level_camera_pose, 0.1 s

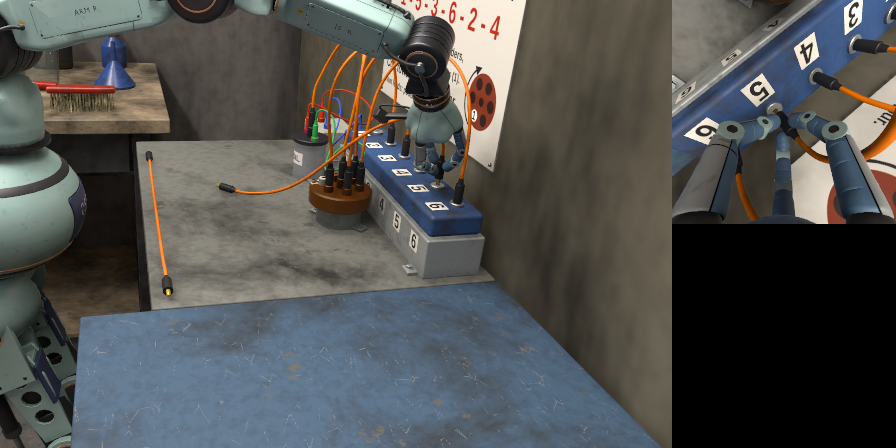R 216 388 1120, 26 86 44, 63 -49 61, 13, tips 0 -13 146, 13 7 147, -14 6 147. Base. Camera 552, 4 42 91, 100 -8 0
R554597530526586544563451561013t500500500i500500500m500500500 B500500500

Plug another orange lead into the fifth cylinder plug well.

R554598530526586544563451560000i488500495m512499495
